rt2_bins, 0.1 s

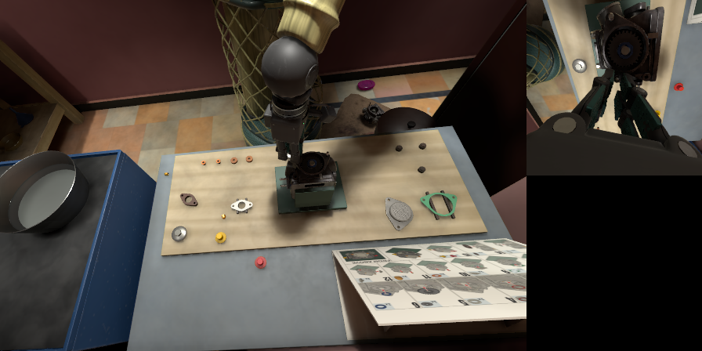R 575 -592 179, 0 0 -100, 38 -92 0, 13. Camera 785 -843 670, -39 29 -87, 74 67 -10

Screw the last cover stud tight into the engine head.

0 130 126 127 128 128 169 225
